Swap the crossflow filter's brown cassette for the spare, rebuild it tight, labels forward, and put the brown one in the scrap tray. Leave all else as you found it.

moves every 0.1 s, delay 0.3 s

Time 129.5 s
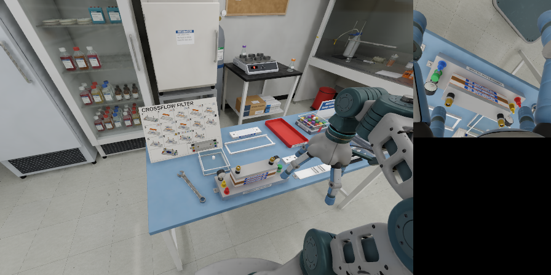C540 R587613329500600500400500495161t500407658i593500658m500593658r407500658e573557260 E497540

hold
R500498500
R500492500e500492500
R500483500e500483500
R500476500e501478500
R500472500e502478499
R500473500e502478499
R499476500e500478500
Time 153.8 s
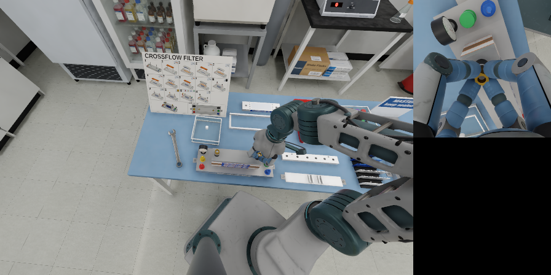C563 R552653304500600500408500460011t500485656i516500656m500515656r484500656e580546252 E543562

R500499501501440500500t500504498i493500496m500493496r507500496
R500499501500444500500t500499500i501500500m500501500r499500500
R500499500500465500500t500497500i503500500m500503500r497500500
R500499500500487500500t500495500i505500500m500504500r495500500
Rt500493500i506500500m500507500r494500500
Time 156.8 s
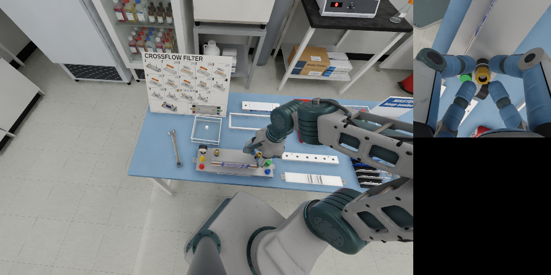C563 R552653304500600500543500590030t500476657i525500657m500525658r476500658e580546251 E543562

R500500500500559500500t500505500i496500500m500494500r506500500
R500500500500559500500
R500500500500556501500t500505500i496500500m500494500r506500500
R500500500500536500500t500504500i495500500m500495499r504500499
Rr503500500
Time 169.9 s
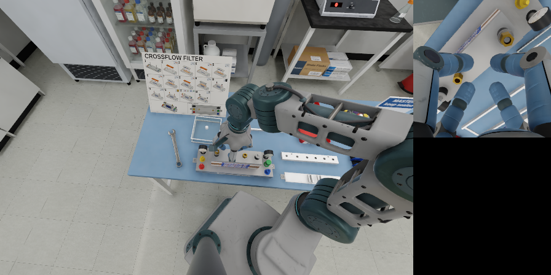C563 R522643307500600500519499598036t500472658i527500657m500527657r473500657e569547260 E543562

R486500501500556501500
R486500501500555500500
R488500501500552500500
R490500501500541500500
R493500501500529501500
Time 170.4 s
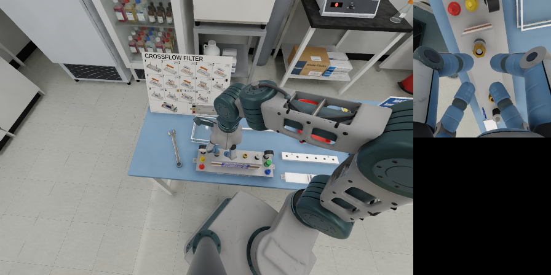C563 R514643307500600500593500536036t500472658i527500657m500527657r473500657e564548263 E543562

R496500500500515501500
R499499500500505500500
hold
hold
hold
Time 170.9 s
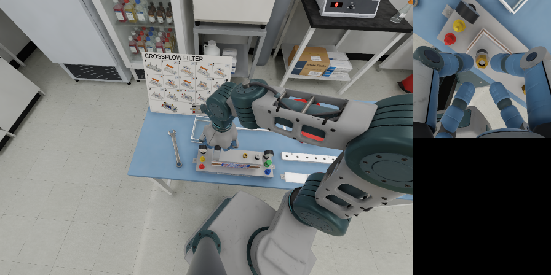C563 R510643308500600500598500481036t500472658i527500657m500527657r473500657e561548265 E543562

R500509500500506500500
R500517500500512500500
R500519500500511500500
R501517500500507500500
R500515500
R500513500
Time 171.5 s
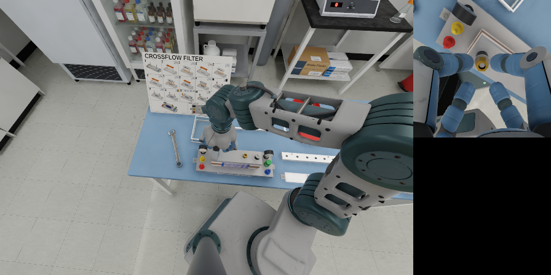C563 R510646308500600500596500473036t500472658i527500657m500527657r473500657e560549267 E543562

R500508499
hold
hold
Rt500506500i494500500m500495500r505500500
Rt500512500i488500500m500488500r511500500
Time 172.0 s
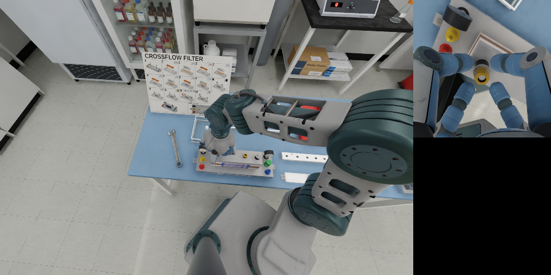C563 R510654308500600500594500467036t500472658i527500657m500527657r473500657e557550269 E543562

Rt500512500i488500500
Rt500504498i494500498m500494498r505500498
Rt500513493i480500489m500480489r520500490
Rt500523485i466500476m500467477r533500478
Rt500530480i458500465m500459467r541500467
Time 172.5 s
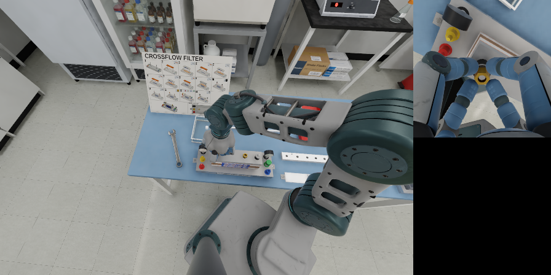C563 R510654308500600500594500467018t500482658i518500658m500519658r481500657e557550269 E543562

Rt500524485i464500473m500466475r534500475
Rt500520488i469500478m500471480r529500480
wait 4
R500498500
hold
hold
R500498500500476500500t500521487i467500476m500469478r531500478
R500498500501452500500t500520488i469500478m500470480r530500480
R500497500501442500500t500521487i467500476m500468478r532500478
R500497500500441500500t500524484i463500471m500465473r535500473
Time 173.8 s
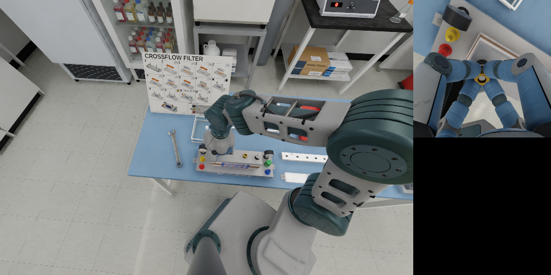C563 R510654308500600500594500467012t500485656i515500656m500515656r485500656e557550269 E543562

R500498500500440500500t500527481i459500466m500461468r539500468
R500498500500440500500t500528480i458500464m500460466r540500466
R500497500500440500500t500528481
R500497500500440500500
R500497500500441500500
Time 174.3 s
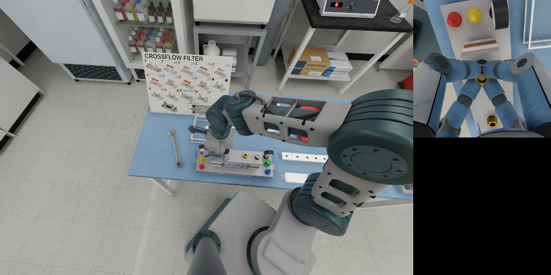C563 R510654308500600500580500561011t500485656i515500656m500515656r485500656e557550268 E543562

R500497500500441500500
R500497500500441500500
R500497500500440500500
R500497500500440499500
R500497500500441499500
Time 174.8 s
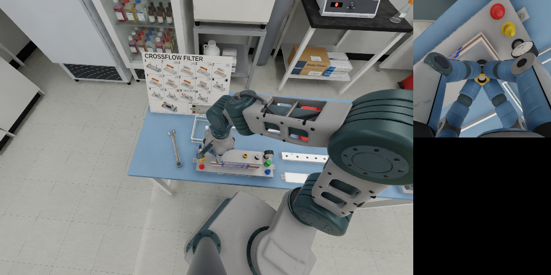C563 R510654308500600500483500599011t500485655i515500656m500515656r485500655e557550268 E543562

R500497500500441500500
R501497500500441500500
R501497500501440500500
R500497500501440500500
R501497500500441500500
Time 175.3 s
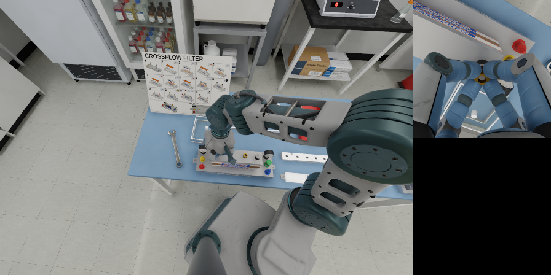C563 R510654308500600500405500530011t500485655i515500656m500515656r485500655e557550269 E543562

R501497500500441500500
R501497500501441500500
R501497500501441500500
R501497500501441499500
R501498500501444500500t500521487i466499475m500467476r532499476
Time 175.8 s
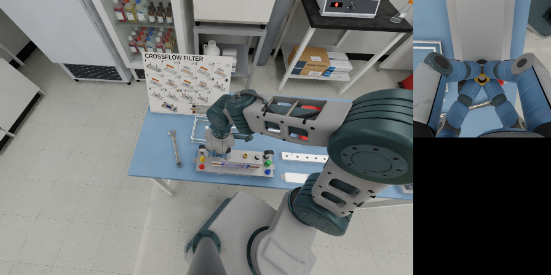C563 R510654308500600499429499429011t500485655i515500656m500515656r485500655e557550269 E543562

R501498500500464500500t500508496i487500493m500488493r512500493
Rt500499500i501500500m500501500r499500500
Rt500497500i503500500m500503500r497500500
Rt500495500i505500500m500505500r496500500
Rt500489500i512500500m500511500r489500500
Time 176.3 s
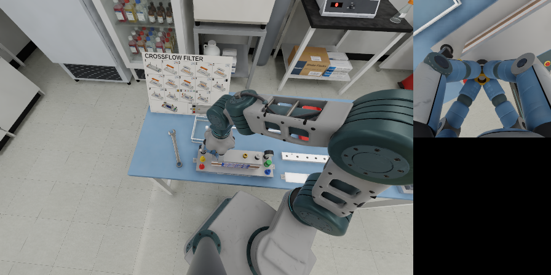C563 R510654308500600500517500401012t500485656i515500656m500515656r484500656e557550269 E543562

Rt500490501m500511501r488500501
R499500500i508500501m500508501r492500501
R499500500500504500500t500498501i500500501m500501501r499500501
R500500500500524500500t500508497i486500495m500486495r514500495
R500500499500546500500t500503500i497500500m500497500r503500500e502503499
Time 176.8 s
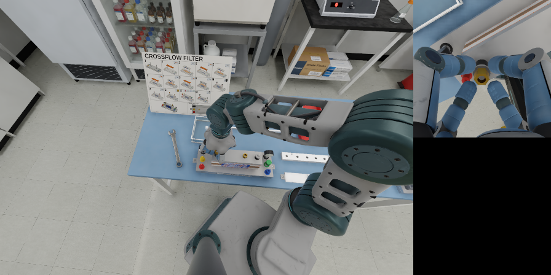C563 R510653308500600500518500402033t500474656i526500657m500526657r474500656e557550269 E543562

R500499499500557500500t500510496i485500493m500485493r515500493
R501499499500559500500t500498502i505500502m500505502r496500502
R500500500500559500500t500505498i490500496m500490496r510500496
R500500501500559500500t500495503i509500504m500509504r492500504
R500500500500559501500i507500503m500507503r494500503
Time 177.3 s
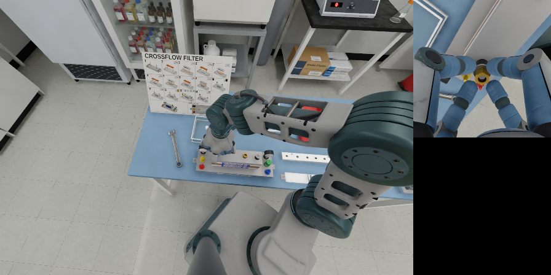C563 R510653308500600500463500407024t500477655i520500655m500520655r479500655e557550268 E543562

R500500500500560501500i509500504m500509504r491500504
R500500500499560500500i504500501m500504501r497500501
R500500500499559500500i501500500m500501500
R500500500500559500500
R500500500500559500500
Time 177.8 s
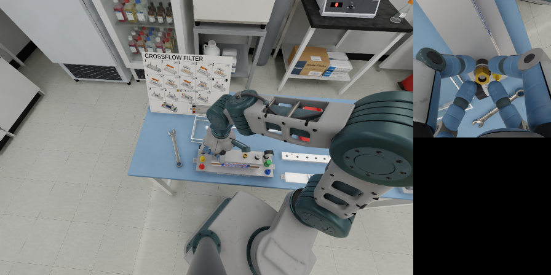C563 R510653308499600501401499490031t500475657i525500657m500525657r475500657e558550268 E543562

R500500500500559500500
R500500500500559501500
R500499500500560501500
R501499500499560500500
R501500500499559500500
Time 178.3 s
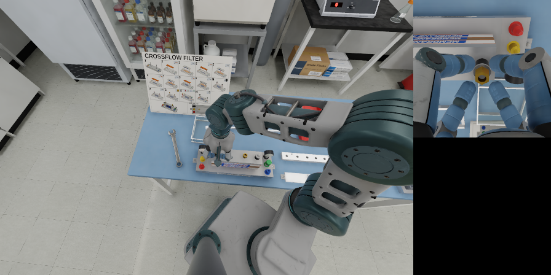C563 R510653308500600500445500583032t500475658i526500657m500526657r475500657e557550268 E543562

R500500500500559500500
R500500499500559500500
R500500500500559500500e503503499
R500500500500560501500
R501500499500560501500t500505500i495500500m500495500r505500500
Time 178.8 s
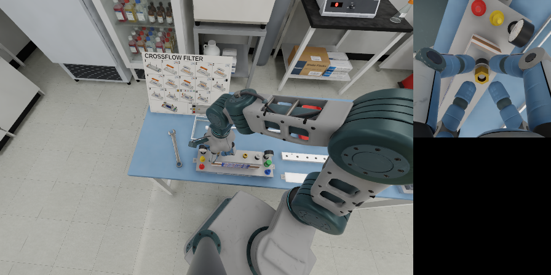C563 R510653308500600500548500588032t500475658i526500657m500526657r475500657e557549269 E543562

R499500500500559500500
R499500501500555500500t500505500i495500500
R500499500500535500500t500505500i495500500m500495500r505500500
R501499499500513500500t500504500i495500500m500495500r505500500
R500500500t500501500i499500500m500499500r501500500
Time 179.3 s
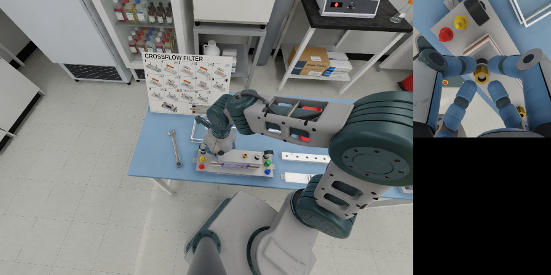C563 R510653308500600500600500497026t500478658i522500657m500523657r478500657e558550268 E543562

R500500500500496500500t500507496i490500495m500490495r510500495
R500500500500476500500t500512494i483500491m500484491r517500491
R500500500500454500500t500510495i486500492m500487493r514500492
R500499500500443500500t500512494i482500490m500483491r518500490
R500499500501440500500t500513493i479500488m500480489r521500488
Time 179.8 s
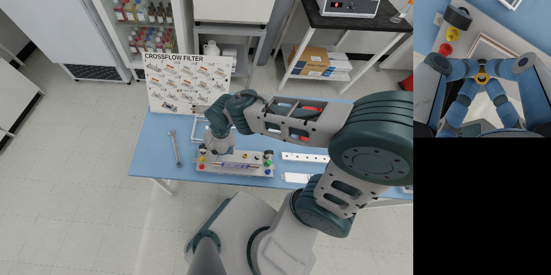C563 R510653308500600500595500468016t500483657i517500657m500517657r482500657e558550268 E543562

R500499500501440500500t500516491i476500485m500477486r524500485
R500499500500441500500t500517490i474500483m500475484r526500483
R500499500500441500500
R500499500500440500500t500517490i474500483r526500483
R501499500500440500500t500518490i473500482m500474483r528500482
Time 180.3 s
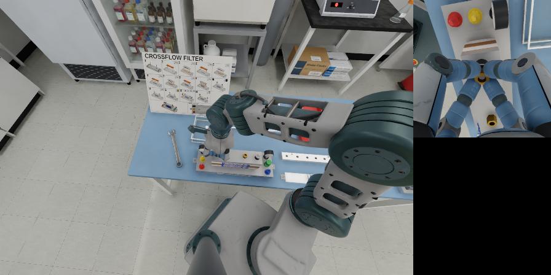C563 R510653308500600501579500561012t500484656i516500656m500515656r484500656e557550268 E543562

R500499500500441499500t500518489i472500481m500473482r528500481
R500499500500441499500
R500499500500441500500
R500499500500440500500t500519489i471500481r529500481
R500499500501440500500i471500480m500472481r529500480
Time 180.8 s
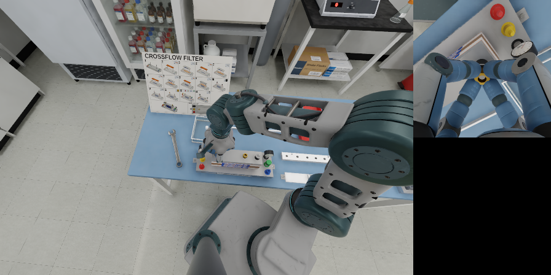C563 R510653308500600500483500599012t500485656i515500656m500515656r484500656e557550268 E543562

R500499500501441500500
R500499500500441500500
R500499500500440499500
R500499500500440499500
R500499500500441500500
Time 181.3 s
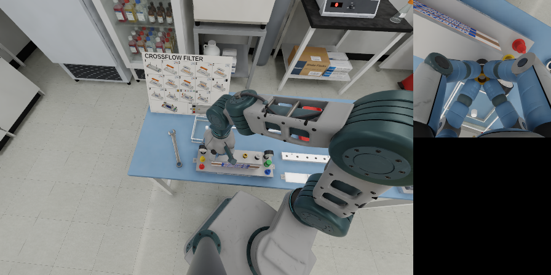C563 R510653308499600500405499530012t500485656i515500656m500515656r484500656e558550268 E543562

R500499500500441500500
R500499500501441500500
R500499500501440500500t500514492i477500486m500478486r523500486
R500499500500440500500t500505498i492500496m500492496r508500496
R500499500500445500500t500499500i501500500m500501500r499500500
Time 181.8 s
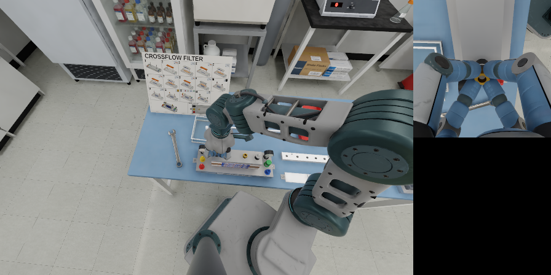C563 R510653308500600500429500429012t500485656i515500656m500515656r484500656e557550269 E543562

R500499500500465500500t500497500i503500500m500503500r497500500
Rt500495500i505500500m500505500r495500500
R500500500500498500500
Rm500502500
Rt500497500i502500500m500502500r498500500
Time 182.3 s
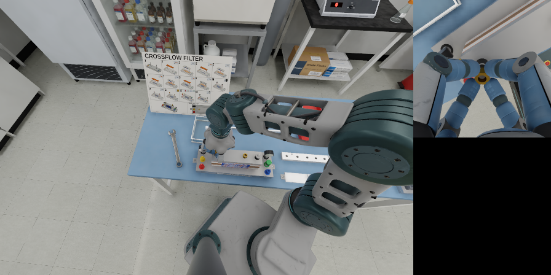C563 R510653308500600500516500401016t500483656i518500657m500518656r482500657e557550269 E543562

Rt500497501i502500501m500503501r498500501
Ri503500501r498500501
Rr498500501
Rt500499500m500502501
R501501500
Rr499500500
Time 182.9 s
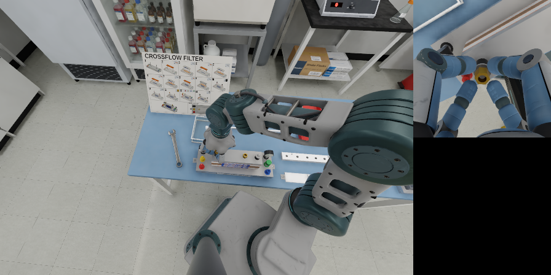C563 R510653308500600500518500402028t500476657i523500657m500523657r477500657e557550269 E543562

hold
hold
R500499500500524500500
R500500500500548500500
R500500500500558500500
R500500500500559500500e502503499
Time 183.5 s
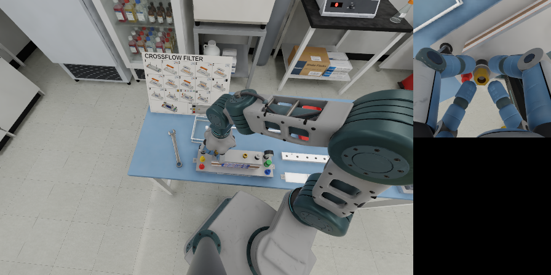C563 R510653308500600500514500401030t500476657i524500657m500524657r476500657e557550269 E543562

R500500500500560500500
R500500499500560500500
R499499500500559500500
R500500500500559500500
R501500500500559501500
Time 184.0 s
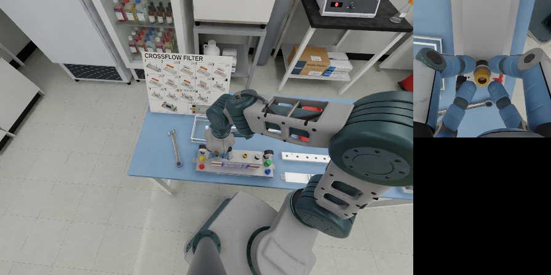C563 R510653308500600500420500440030t500476657i524500657m500524657r476500657e557550268 E543562

R500500500500559501500
R500500500499560500500
R500500500499560500500
R500500500500559500500
R500500500500559500500
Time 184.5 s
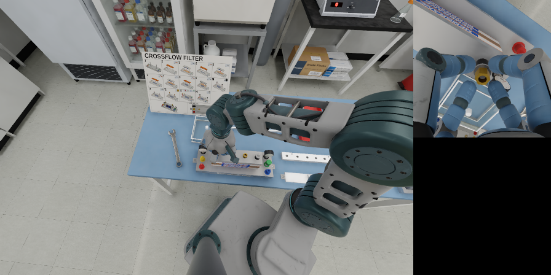C563 R510653308500600501409500542030t500476657i524500657m500524657r476500657e558550268 E543562

R500500500500559501500
R500500500500559501500
R501499500500560500500
R500499500500560500500
R500500500500559500500
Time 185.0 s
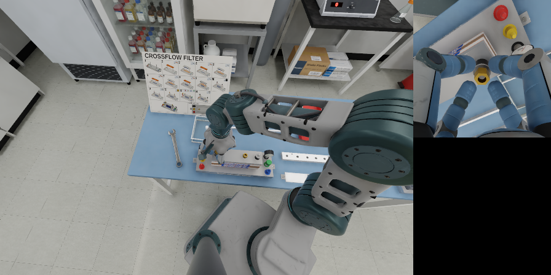C563 R510653308500600500496500600030t500476657i524500657m500524657r476500657e557549268 E543562

R500500500500559500500
R500500500500559501500
R500500500500559501500t500504500i495500500m500495500r505500500e502503500
R501500499500559500500
R501500499500556500500t500504500i495500500m500495500
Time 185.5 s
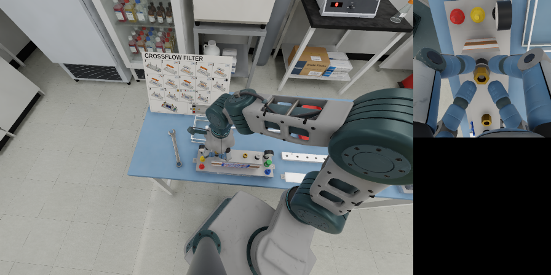C563 R510653308500600500587500550030t500476657i524500657m500524657r476500657e557549268 E543562

R499500500500536500500t500504500i495500500m500495500r505500500
Rt500501500i498500499m500498499r502500499
Rt500507497i489500495m500489495r511500495
R500500500500496500500t500512493i481500489m500481489r520500489
R500500500500476500500t500514493i478500488m500479488r522500488
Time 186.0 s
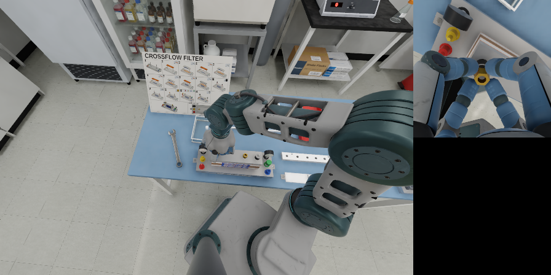C563 R510653308500600500594500467019t500481657i518500657m500518658r481500657e558550268 E543562

R500499500500454500500t500512494i480500488r521500488
R500499500500442500500t500512494i479500488m500480488r522500487
R500499500500440500500t500514492i477500485m500478486r524500485
R500499500500440500500
R500499500500441500500i477500486
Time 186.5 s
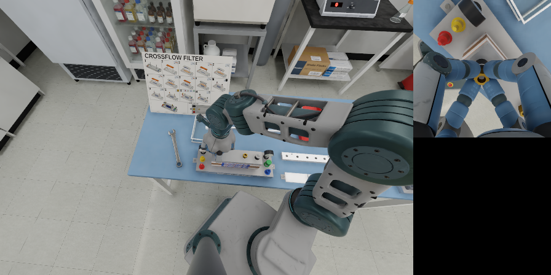C563 R510653308500600500599500510012t500484656i516500656m500515656r484500656e557550268 E543562

R500499499500441500500t500513493
R500499499500441500500
R501499499500440500500
R501499499500440500500
R501499500500441500500
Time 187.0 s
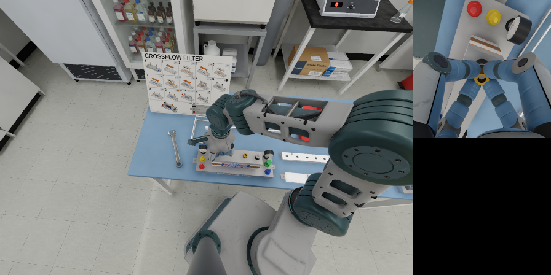C563 R510653308500600500537500593012t500484655i515500656m500515656r484500656e557550268 E543562

R501499500500441499500
R501499500500441499500
R501499500500441500500
R502499500500441500500
R501499500501440500500
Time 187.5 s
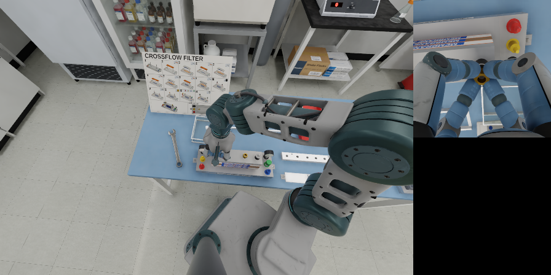C563 R510653308500600500434500575012t500484655i515500656m500515656r484500656e557550268 E543562

R501499500501440500500
R501499500500441500500
R501499500500441499500
R501499501501441500500
R501499501501441500500
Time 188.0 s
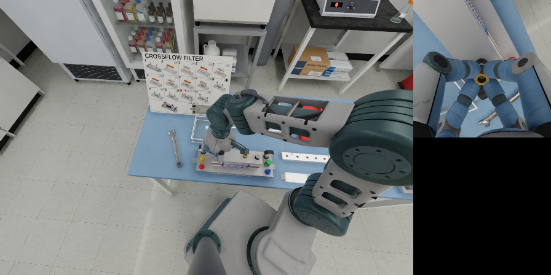C563 R510653308499600500403499476012t500484655i515500656m500515656r484500656e558549268 E543562

R501499501501441500500t500510495i482500490m500483490r519500489
R501499501500440500500t500503498i494500497m500494497r507500497
R501499501500444500500t500499500i501500500m500501500r499500500
R501499501501465500500t500497500i503500500m500503500r497500500
R500499500501487500500t500496500i504500500m500504500r497500500
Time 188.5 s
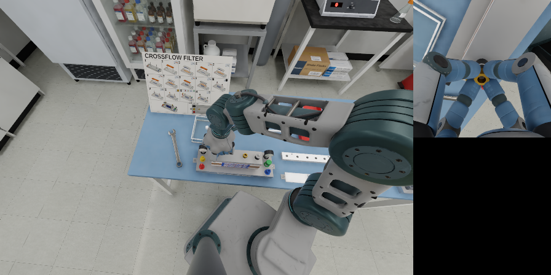C563 R510653308500600500476500403012t500484655i516500656m500515656r484500656e558549268 E543562

hold
Rt500499500r499500499
Rt500499500i502500500m500502500r498500499
Rt500498501i503500501m500503501r497500500
R500500500500504500500t500497501i503500501m500504501r497500501
R500500500500524500500t500497501i503500501
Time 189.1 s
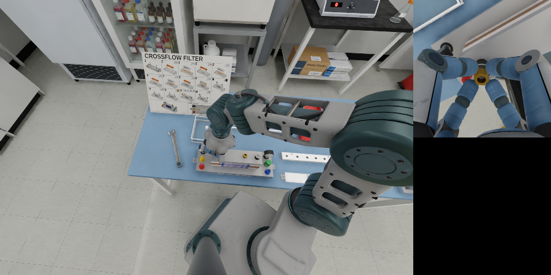C563 R510653308500600500518500402021t500479656i520500656m500520656r480500657e558549268 E543562

R500500500500546500500t500498501
R500500500500557500500r499500501
R500500500499559500500
R500499500499559500500e502503500
R500499500500559500500
